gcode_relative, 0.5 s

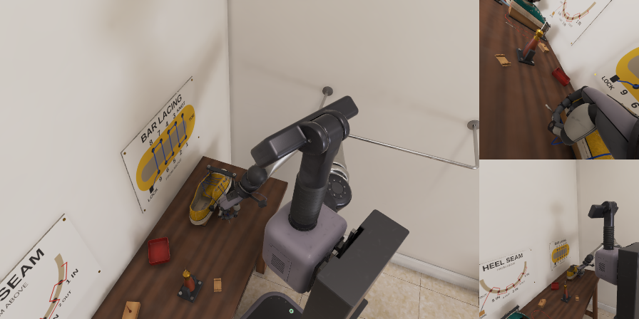R 341 -22 80, -7 15 -99, 50 86 9, 0, tips 15 32 91, 16 43 91, 6 38 52, -8 36 47. Base. Camera -161 426 1098, 48 -49 -73, -71 -71 0

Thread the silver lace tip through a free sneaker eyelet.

G91 G1 X52.8 Y1.6 Z130.3 A15.0 B12.4 C-23.6 S0.5
